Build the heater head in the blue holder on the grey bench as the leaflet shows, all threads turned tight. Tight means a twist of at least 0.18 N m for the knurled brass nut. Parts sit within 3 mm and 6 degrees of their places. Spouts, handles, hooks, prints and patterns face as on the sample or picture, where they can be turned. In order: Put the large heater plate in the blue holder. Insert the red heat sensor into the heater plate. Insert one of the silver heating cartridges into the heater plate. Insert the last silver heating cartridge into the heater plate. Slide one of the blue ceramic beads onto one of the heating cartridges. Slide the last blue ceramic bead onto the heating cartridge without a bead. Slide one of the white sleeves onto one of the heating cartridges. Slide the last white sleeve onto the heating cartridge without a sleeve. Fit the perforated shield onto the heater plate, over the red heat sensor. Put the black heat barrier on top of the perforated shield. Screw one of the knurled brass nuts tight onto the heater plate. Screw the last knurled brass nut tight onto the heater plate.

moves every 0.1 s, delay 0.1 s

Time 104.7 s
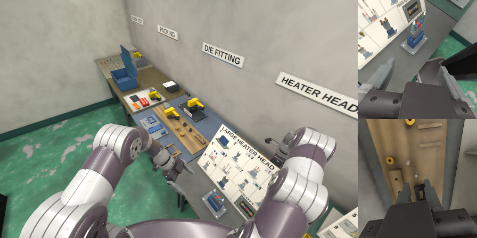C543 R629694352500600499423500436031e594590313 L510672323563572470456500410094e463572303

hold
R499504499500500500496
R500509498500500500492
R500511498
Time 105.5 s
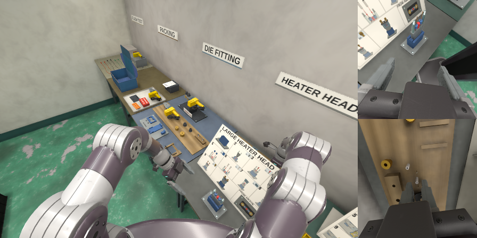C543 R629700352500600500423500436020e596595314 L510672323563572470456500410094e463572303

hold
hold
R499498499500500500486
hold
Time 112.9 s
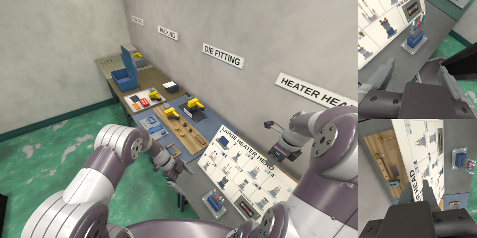C543 R598634330505599509417509445023e561542277 L510673323563572470456501410094e464573304

R548508518
R544521516500500499500
R538533513498500500500
R530541510497500501503
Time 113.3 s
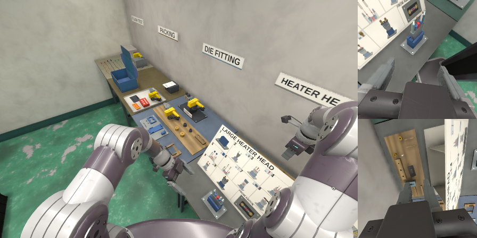C543 R618639338507599510417511446027e575550289 L510673323563572470456501410094e464573304

R523546508496500502500
R518550506496500502500
R516550505497501502500
R515551504497501502500
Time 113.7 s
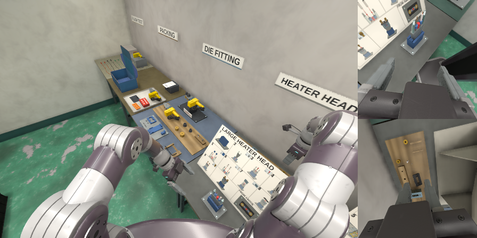C543 R628660341502600503416504446030e588566300 L510673323563572470456501410094e464573304

R515551504498500501500
R515551505499500500500
R514548505500500500500
R512542504
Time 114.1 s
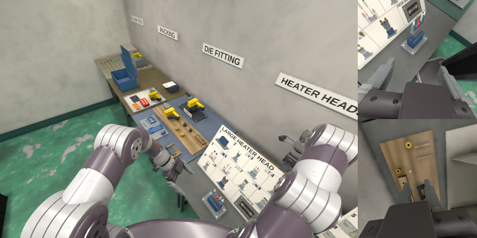C543 R635683343499600500416499446030e597584307 L510673323563572470456500410094e463573304

R508531502500500499500
R505519501
R502508500
hold
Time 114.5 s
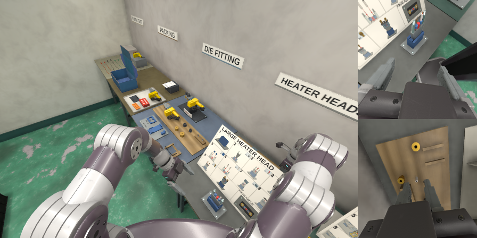C543 R639695345500600499416499446030e600592308 L510673323563572470456500410094e463573304

hold
R499504499501500500497
R500510498501500500492
R501512498
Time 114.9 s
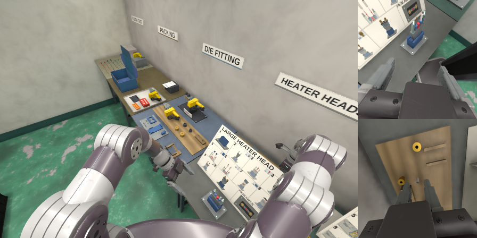C543 R639697345500600500416500446022e601594309 L510673323563572470456500410094e464573304

R500513498
R500511499
R499509499
hold
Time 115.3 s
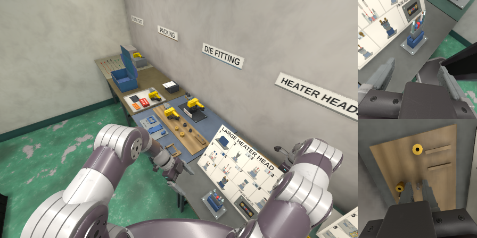C543 R639702344500600500416500446022e601597309 L510673323563572470456500410094e463573304

R499500499500500500497
hold
R499499499500500500487
hold
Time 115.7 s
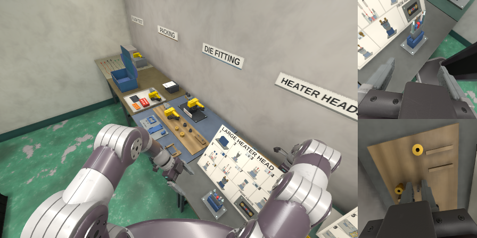C543 R639703344500600500416500446007e602599309 L510673323563572470456500410094e463573304

R499499499500500499497
hold
hold
R499499499500500500507
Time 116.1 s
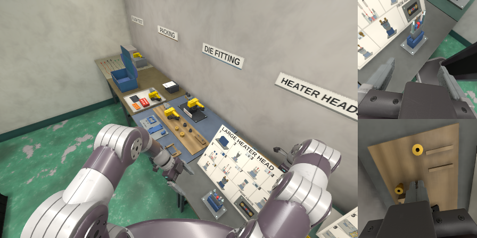C543 R639703344500600500416500446005e602598309 L510673323563572470456500410094e464573304

hold
hold
hold
hold
R499492499
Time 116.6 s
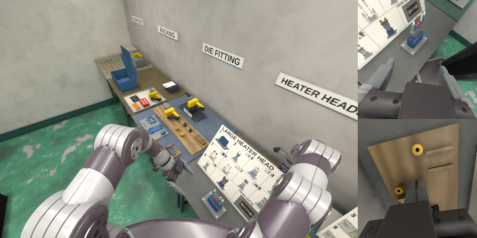C543 R639703344500600500416500446005e601598309 L510673323563572470456500410094e463573304

R499485499
R499476499
R498469498
R493461497
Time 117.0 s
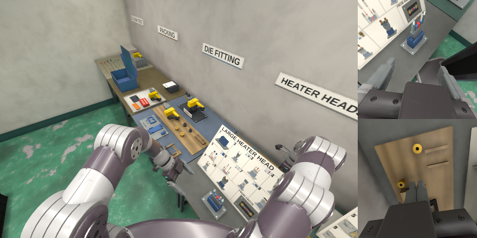C543 R639694344501600500416501446005e600591308 L510673323563572470456500410094e463573304

R488454495
R485450494501500500500
R483450493502500500500
R483451493502499499500
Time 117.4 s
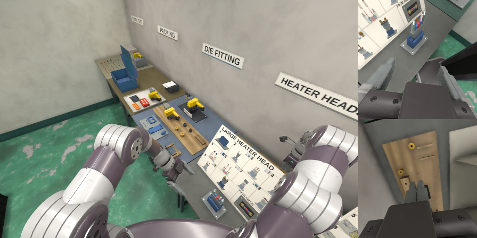C543 R634673342502600502416503446005e593573302 L510673323563572470456500410094e464573304

R483451494502499498500
R482450494503500497500
R481451494503500497500
R478452492504500498500
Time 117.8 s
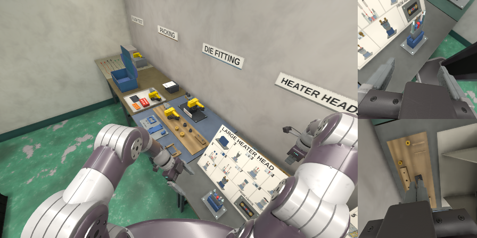C543 R626652340507600507416509446005e581557294 L510673323562572470456500410094e464573304

R474456490503500498500
R467461488502500499500
R461468486502500500500
R456480484500500502500
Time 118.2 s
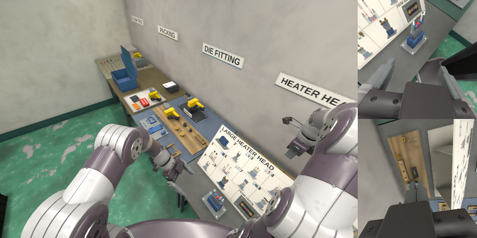C543 R613635335509599512417514446005e567545282 L510673323562572470456500410094e464573304

R452491483
R451502482498500503500
R451510482496499505500
R451517482495499505500
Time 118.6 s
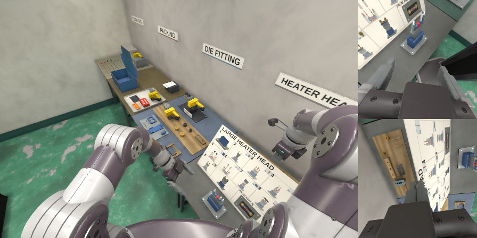C543 R592635328505599509417509446005e556541274 L510673323563572470456500410094e464573304

R453520482495500505500
R454521482496500504500
R454522483497500503500
R454523483498500503500
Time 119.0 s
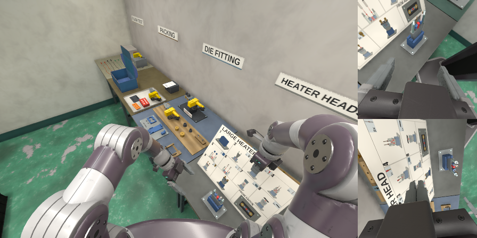C543 R571645321501600502416502445005e551541271 L510673323562572470456500410094e464573304

R455523483
R457524484
R458525485
R462527487501499502500
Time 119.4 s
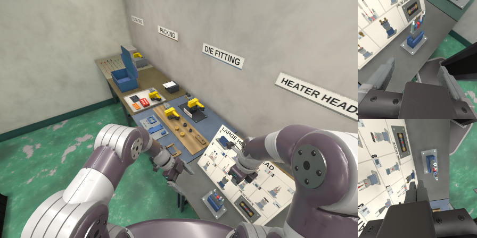C543 R553655314500600501416501445005e548543271 L510673323563572470456500410094e464573304

R468527489
R479521492
R489514496
R495507498
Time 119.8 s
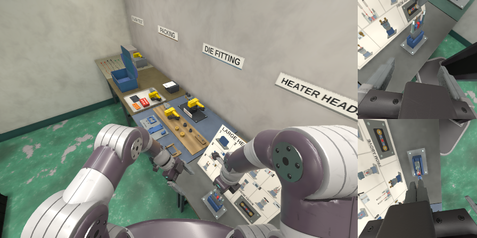C543 R543665311499600502417500444005e546546277 L510673323563572470456500410094e464573304

R499502499
hold
hold
R498503500
